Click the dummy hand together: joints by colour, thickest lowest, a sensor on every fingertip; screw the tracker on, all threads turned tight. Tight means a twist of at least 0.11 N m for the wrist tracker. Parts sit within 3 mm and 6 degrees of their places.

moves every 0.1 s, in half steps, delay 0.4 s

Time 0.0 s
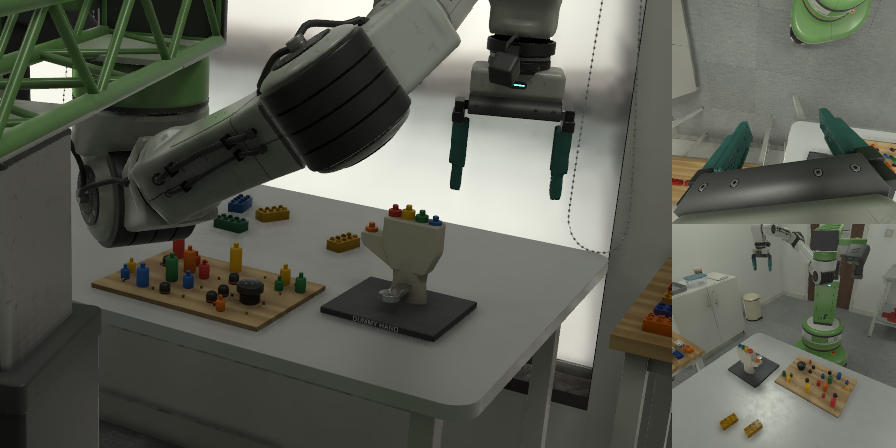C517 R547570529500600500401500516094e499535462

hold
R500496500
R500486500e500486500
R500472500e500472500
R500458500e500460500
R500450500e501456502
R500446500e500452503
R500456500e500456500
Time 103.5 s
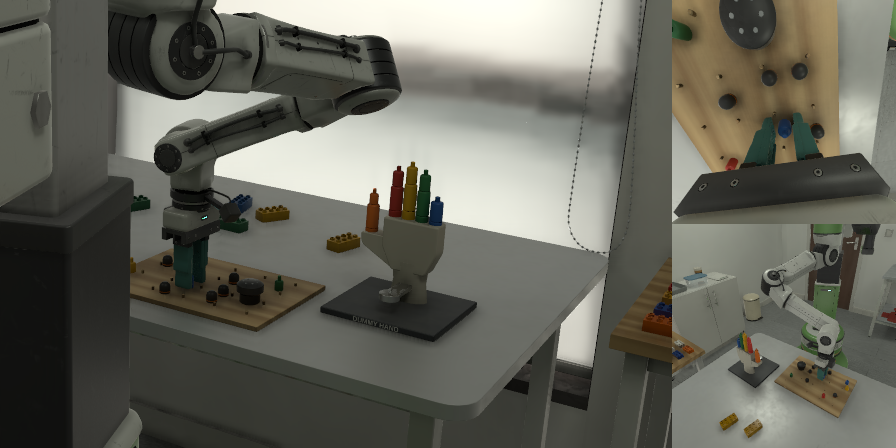C517 R449654671501600500451500413026e512556627

hold
R502478499
R506452498
R520428499500498500500e524444488
R537416498500496500500e534430478
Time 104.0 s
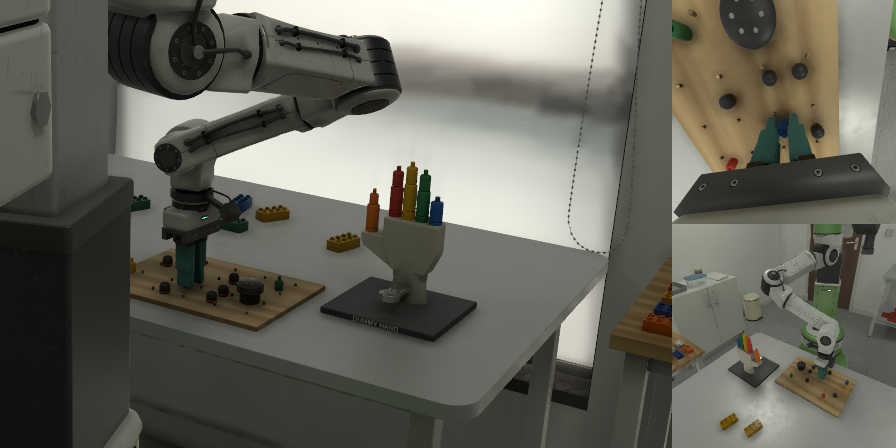C517 R449654671501600500451500413017e512556627

R557410498500496500500
R573414495498496501500
R585422493498496501500e546432445
R592430493500496500500e545434438
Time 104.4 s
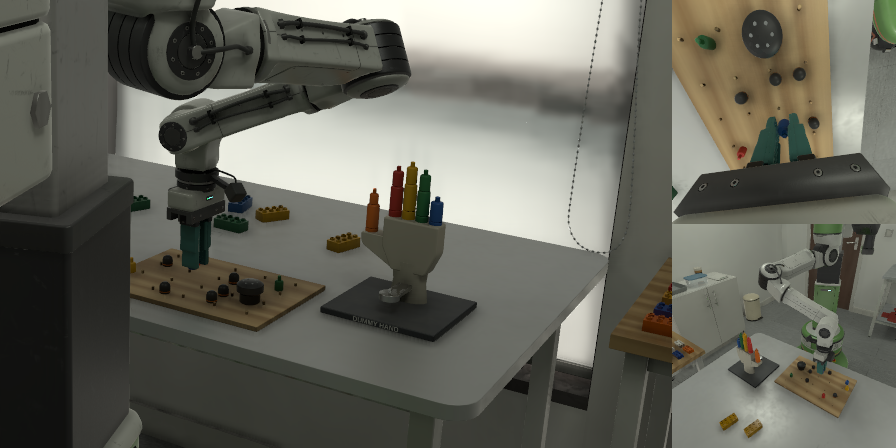C517 R453641670501600500452500412017e516546624

R597436493500496500500
R600440494499496498500
R600440494499496498500
R600440494e525456439
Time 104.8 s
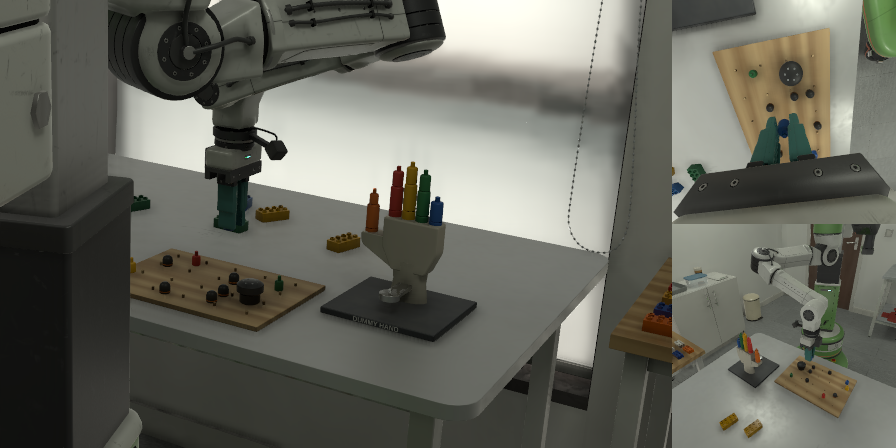C517 R470624669500600500454500411017e526532613

R600440494500496500500e521456440
R600442494500496500500e516462446
R600442494500496500500e514468447
R600442494500496500500e511474453
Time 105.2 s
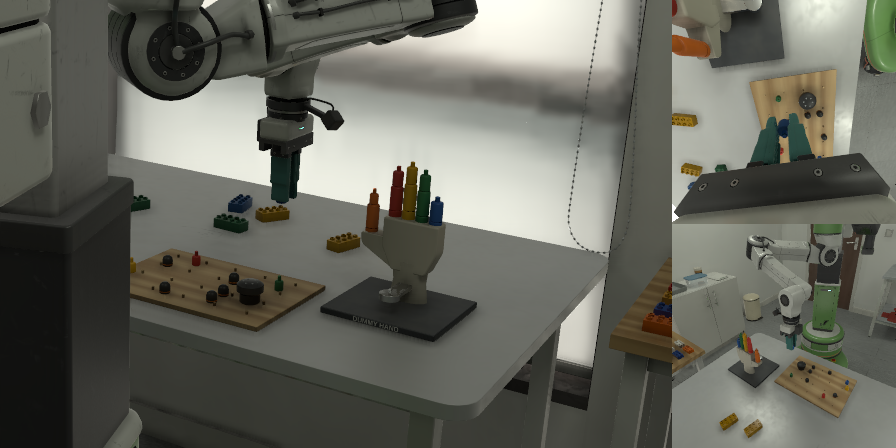C517 R491612668500600500457500410017e533523599

R600442494e509478457
R600446494499496498500e507484464
R605460493499496498500e507496474
R607478493500496500500e508506478
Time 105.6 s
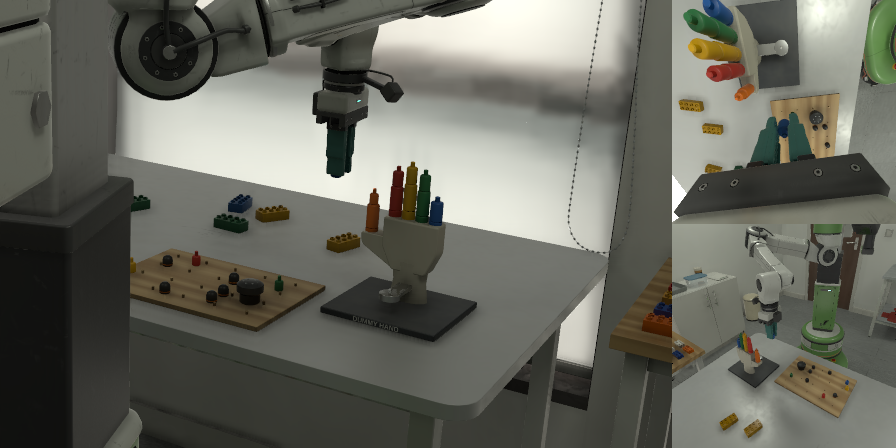C517 R513599667500600500460500409017e536516588

R597504493e508516488
R580522494500498500500
R559530496500498497500
R539526497500498497500
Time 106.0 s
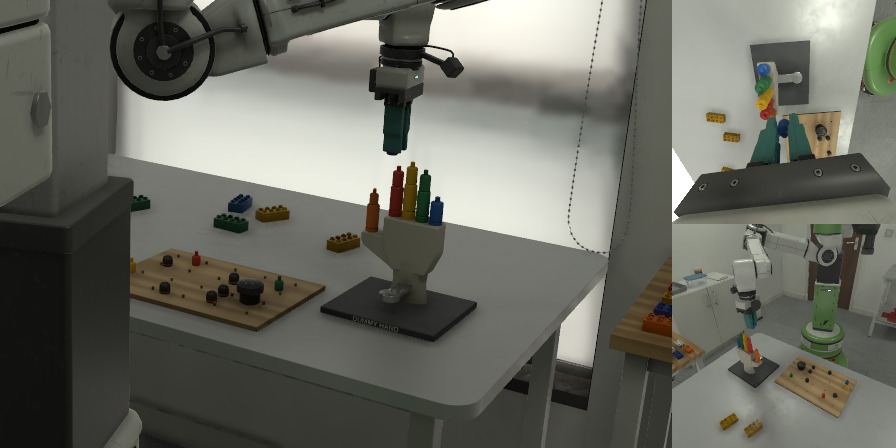C517 R534591665500600500462500407017e538515581

R517516499
R506506501
hold
hold
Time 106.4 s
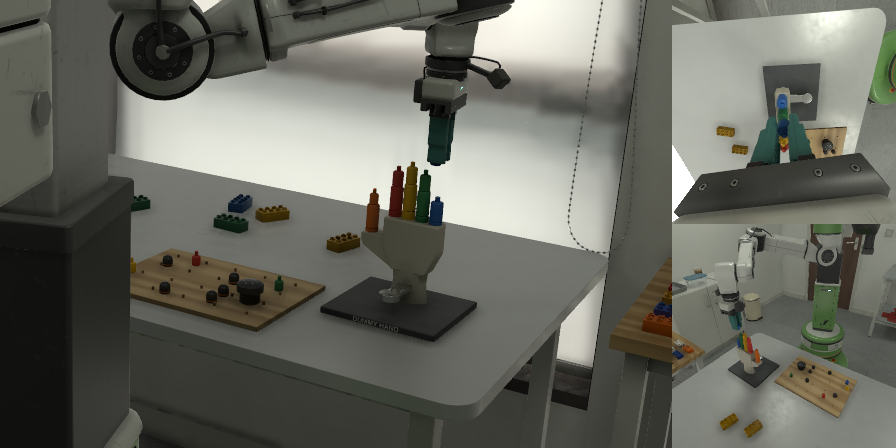C517 R548596664500600500464500407017e540520581

R497512500
R497524500501500502500
R497532500
R499532498e502514506
R500532500e501512504
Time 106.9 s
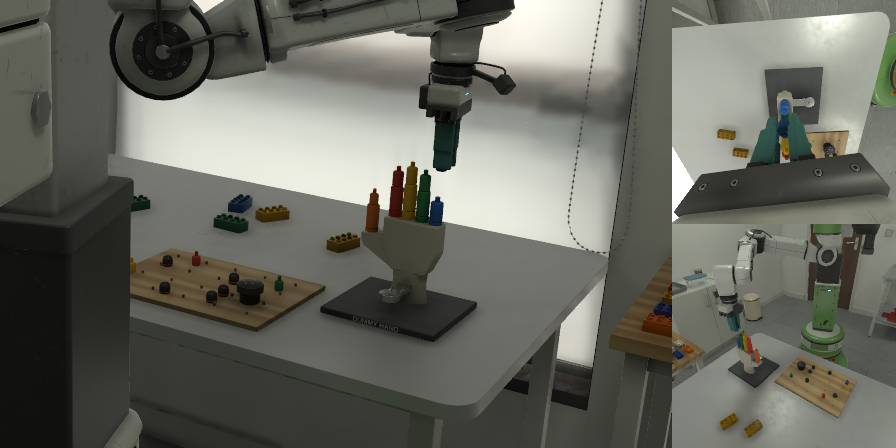C517 R549597664501600500464500407017e540521581

R500530500e501512504
R500524500e501512504
R500516500500502500500e501510504
R500512497500516500500
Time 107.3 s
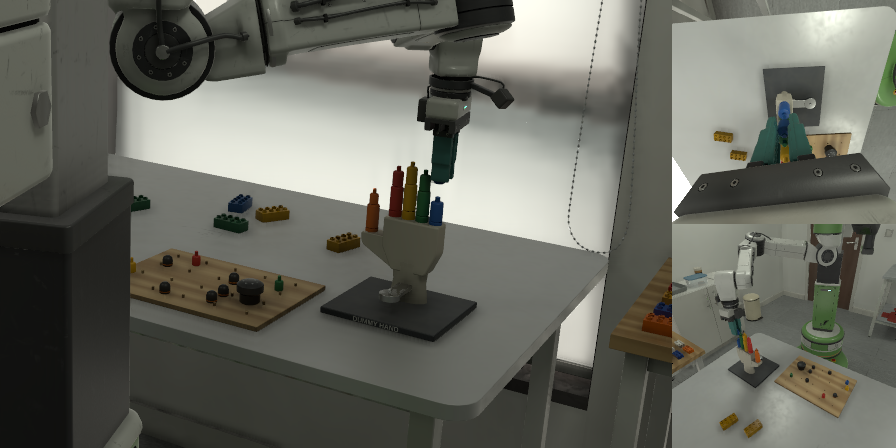C517 R548604664500600500464500407017e540524581

R500512497500530500500
R499518498500538500500
R499522498500536500500
R499530498500524500500
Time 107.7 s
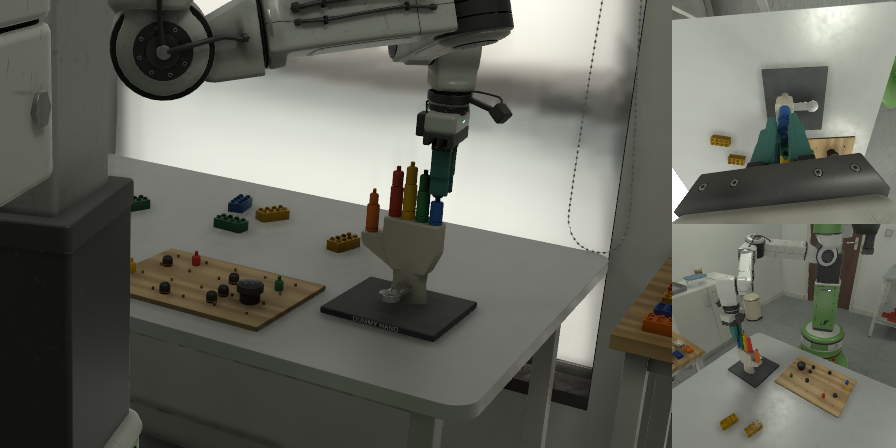C517 R548608665500600500462500408017e541526582

R499536498
R499528498
hold
hold
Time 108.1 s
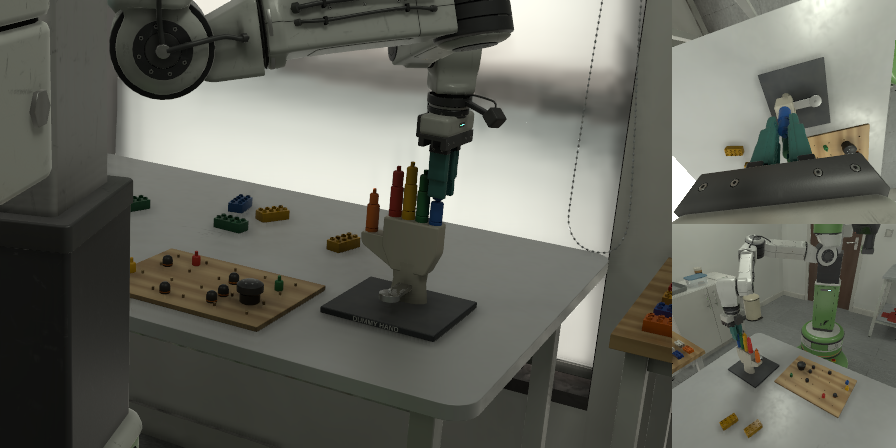C517 R548609664500600501441500419017e541527582

hold
R500508500e498496504
R500498500
R500494500
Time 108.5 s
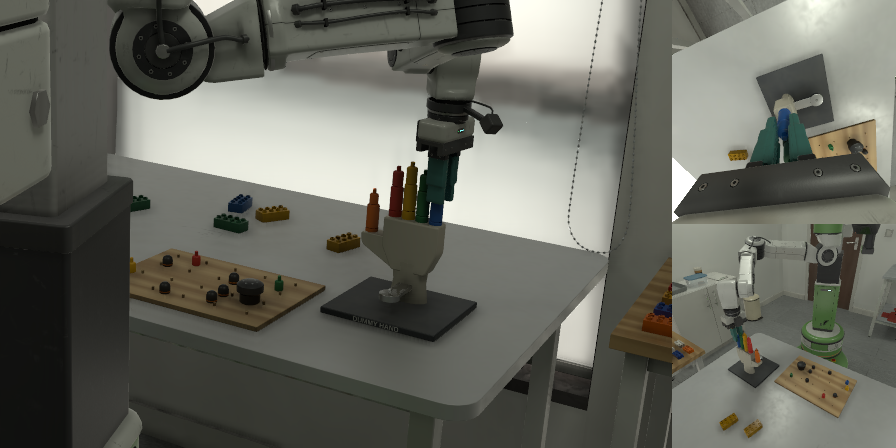C517 R548611664500600501439501421017e541528582

hold
hold
R500494500500500500510
R500494500500500500507
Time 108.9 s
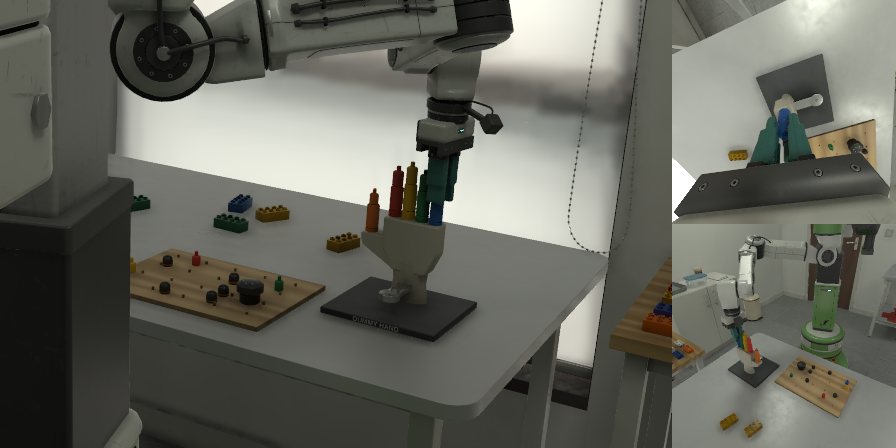C517 R548611664500600500439500421017e541527582

hold
hold
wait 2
R499490498
R499468498
